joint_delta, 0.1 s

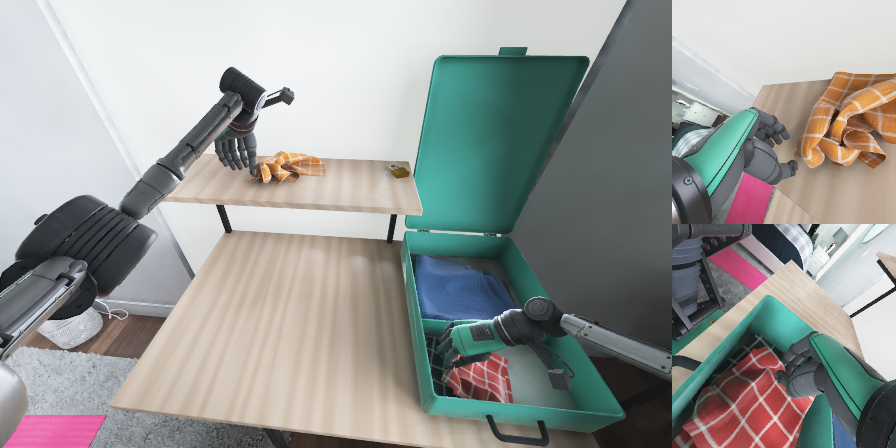R joints 47 60 -80 84 120 -51 -93, 384 -237 53, -1 8 -100, -1 100 8, 0, tips 16 45 121, 20 60 125, 4 58 124, -12 54 122, -28 56 109. L joints 73 23 -43 59 18 -95 60, 669 297 383, 2 1 -100, -68 -74 -2, 35, tips 15 -22 124, 21 -72 125, 4 -72 125, -12 -73 122, -28 -75 109. Torso joints 367. Base. Head 6 37. Camera 97 9 677, 77 8 -63, 11 -99 0

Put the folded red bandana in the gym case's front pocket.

R493492501499500510504501t501520490i500486495m500495498r500501500l500501500 L500500500500500500500499t500500500i500501500m500500500r500500500l500500500 B500500500 E500501
